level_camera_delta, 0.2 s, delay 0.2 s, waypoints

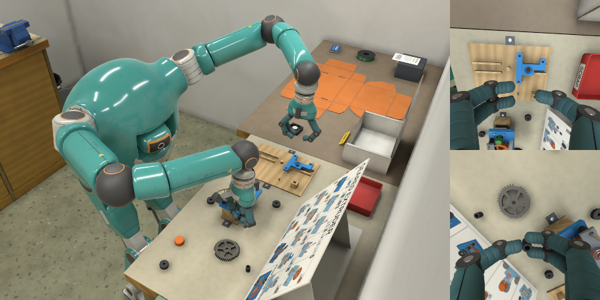R 49 849 727, 0 100 0, -44 -1 90, 3, tips 0 -11 129, 12 8 131, -12 9 130. L 243 797 1027, 1 100 -1, 85 -1 -52, 26, tips 0 22 130, 12 -21 131, -12 -21 131. Base. Camera 1783, 0 64 77, 100 -1 0

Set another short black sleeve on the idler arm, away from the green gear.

R460460570500448500497t500501499i500500499m500500500 L500500501500499500499t500500500i500500500m500500500 B500500500
